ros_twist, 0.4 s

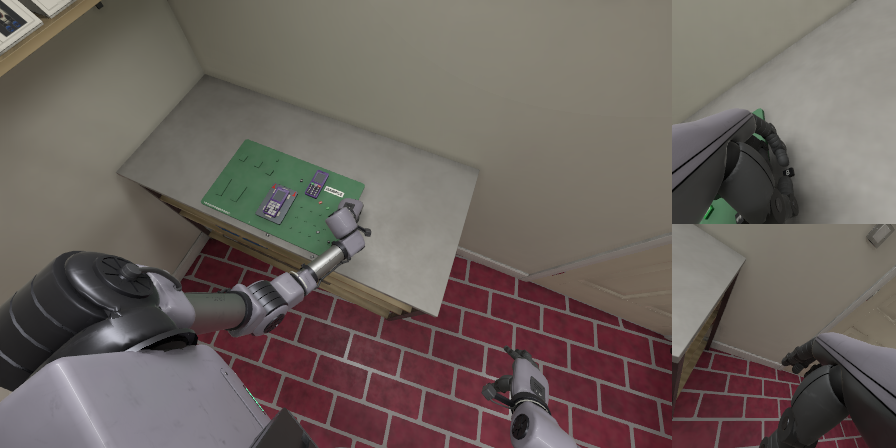R 428 -319 131, 0 0 -100, 100 0 0, 96, tips 15 -12 123, 26 105 124, 5 106 125, -16 106 122, -40 102 103. L 523 259 0, 3 -4 -100, -89 -45 0, 3, tips 16 -33 109, 22 -59 109, 5 -43 74, -11 -40 66, -27 -38 60. Base. Head 45 68. Camera 201 40 889, 27 27 -92, 70 -71 0

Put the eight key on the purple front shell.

right_twist: {linear: {x: 0.000, y: 0.000, z: 0.000}, angular: {x: 0.00, y: 0.00, z: 0.00}}
right_gripper: {position: 0.096}
right_thumb: {thumb_x: 0.000, thumb_y: 0.000, thumb_z: 0.000}
right_index: {index_x: 0.000, index_y: 0.000, index_z: 0.000}
right_middle: {middle_x: 0.000, middle_y: 0.000, middle_z: 0.000}
right_ring: {ring_x: 0.000, ring_y: 0.000, ring_z: 0.000}
right_little: {little_x: 0.000, little_y: 0.000, little_z: 0.000}
left_twist: {linear: {x: 0.000, y: 0.000, z: 0.000}, angular: {x: 0.00, y: 0.00, z: 0.00}}
left_gripper: {position: 0.000}
left_thumb: {thumb_x: 0.000, thumb_y: -0.017, thumb_z: 0.000}
left_index: {index_x: 0.000, index_y: 0.019, index_z: 0.000}
left_middle: {middle_x: 0.000, middle_y: 0.000, middle_z: 0.000}
left_ring: {ring_x: 0.000, ring_y: 0.000, ring_z: 0.000}
left_little: {little_x: 0.000, little_y: 0.000, little_z: 0.000}
cmd_vel: {linear: {x: 0.000, y: 0.000}, angular: {z: 0.000}}
head: {pan: 0.00, tilt: 0.00}
